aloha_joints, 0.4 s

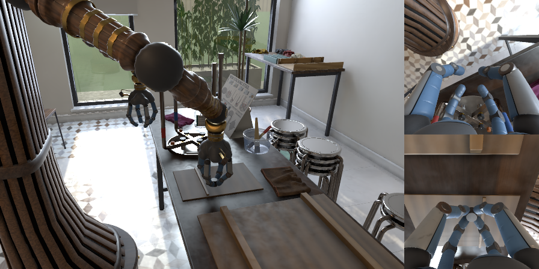R joints 48 70 -122 92 66 -60 -79, 614 -252 52, 0 0 -100, -71 71 0, 21, tips 0 -20 177, 20 0 177, 0 21 177, -20 -1 177. L joints 82 65 -131 127 44 -78 -14, 393 292 109, 0 0 -100, -26 96 0, 51, tips 0 36 179, 36 0 178, 1 -36 179, -36 0 179. Torso joints 499. Base. Camera 301 -1199 685, 24 88 -40, 96 -26 1
[1.424, 1.126, -2.290, 2.224, 0.763, -1.356, -0.243, 0.26, 0.000, 0.036, 0.179, 0.036, 0.000, 0.178, 0.001, -0.036, 0.179, -0.036, 0.000, 0.179, 0.837, 1.224, -2.133, 1.607, 1.144, -1.055, -1.371, 0.11, 0.000, -0.020, 0.177, 0.020, 0.000, 0.177, 0.000, 0.021, 0.177, -0.020, -0.001, 0.177, 0.499, 0.000, 0.000, 0.000]

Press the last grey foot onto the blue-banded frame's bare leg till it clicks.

[1.424, 1.126, -2.290, 2.224, 0.763, -1.355, -0.243, 0.26, 0.000, 0.036, 0.179, 0.036, 0.000, 0.178, 0.001, -0.036, 0.178, -0.036, 0.000, 0.179, 0.853, 1.326, -2.063, 1.744, 1.212, -1.145, -1.326, 0.03, 0.000, -0.004, 0.169, -0.003, 0.000, 0.165, 0.000, -0.002, 0.164, 0.002, 0.000, 0.164, 0.499, 0.000, 0.000, 0.000]
